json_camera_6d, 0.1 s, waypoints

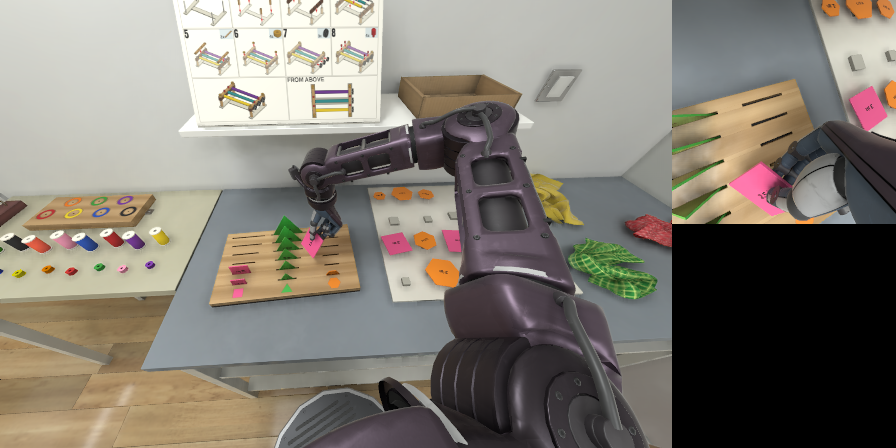R -54 32 581, -45 81 38, 68 4 73, 1, tips 12 33 104, 20 46 105, 5 47 105, -8 35 49, -18 34 45. Base. Head -28 47. Camera 556, 0 -68 -73
{"arm": {"position": [-0.054, 0.032, 0.581], "rotation": [-0.574, -0.584, 0.574, 0.685, 0.042, 0.728], "gripper": 0.001, "thumb": [0.012, 0.033, 0.104], "index": [0.020, 0.046, 0.105], "middle": [0.005, 0.047, 0.105], "ring": [-0.008, 0.035, 0.049], "little": [-0.018, 0.034, 0.045]}, "base": [0.000, 0.000, 0.000], "head": [-0.489, 0.819]}

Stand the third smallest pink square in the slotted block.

{"arm": {"position": [-0.114, 0.025, 0.573], "rotation": [-0.790, -0.425, 0.442, 0.545, -0.157, 0.824], "gripper": 0.000, "thumb": [0.012, 0.036, 0.104], "index": [0.020, 0.045, 0.104], "middle": [0.004, 0.045, 0.104], "ring": [-0.008, 0.035, 0.050], "little": [-0.017, 0.034, 0.045]}, "base": [0.000, 0.000, 0.000], "head": [-0.507, 0.822]}
